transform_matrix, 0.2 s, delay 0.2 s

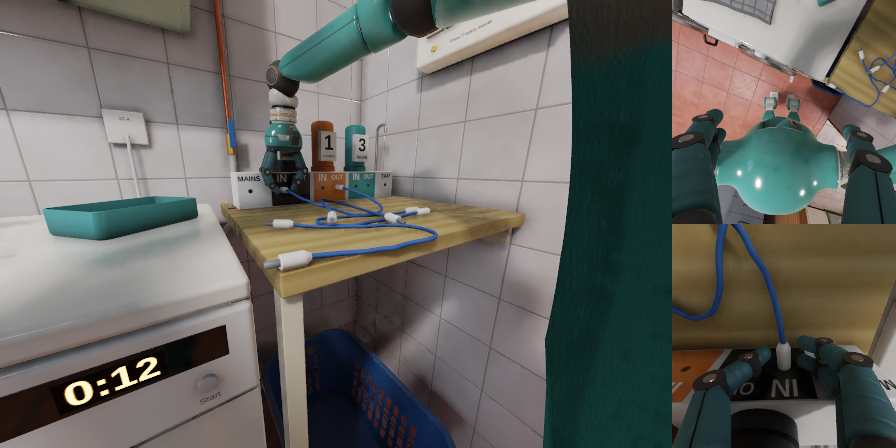R 596 -454 903, 10 -4 -99, 34 94 0, 28, tips 0 -23 145, 12 22 146, -12 22 147. L 304 -5 1259, 0 0 -100, 0 -100 0, 126, tips 0 75 145, 12 -74 147, -12 -74 147. Base. Camera 150 -75 947, 58 -78 -24, -80 -60 0
right matrix: -0.934 0.343 0.104 0.596 0.340 0.939 -0.042 -0.454 -0.112 -0.004 -0.994 0.903; gripper: 0.028; thumb: 0.000 -0.023 0.145; index: 0.012 0.022 0.146; middle: -0.012 0.022 0.147
left matrix: 1.000 0.000 0.000 0.304 0.000 -1.000 -0.001 -0.005 0.000 0.001 -1.000 1.259; gripper: 0.126; thumb: 0.000 0.075 0.145; index: 0.012 -0.074 0.147; middle: -0.012 -0.074 0.147
base: 0.000 0.000 0.000

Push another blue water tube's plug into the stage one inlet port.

right matrix: -0.959 0.263 0.107 0.580 0.261 0.965 -0.033 -0.448 -0.112 -0.004 -0.994 0.933; gripper: 0.027; middle: -0.012 0.022 0.146
